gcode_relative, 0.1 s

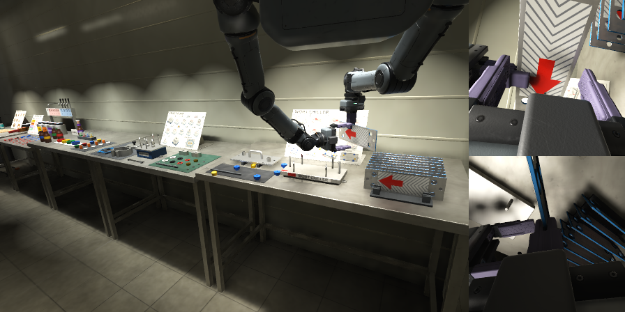R 611 -108 228, 0 -1 -100, 49 -87 1, 3. L 554 -91 194, 49 -87 0, 0 0 -100, 94. Base. Camera -701 33 505, 90 31 -30, 30 -95 -8

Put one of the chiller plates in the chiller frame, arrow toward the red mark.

T1 G91 G1 X0.0 Y0.0 Z0.0 A0.0 B0.0 C0.0 S0.0
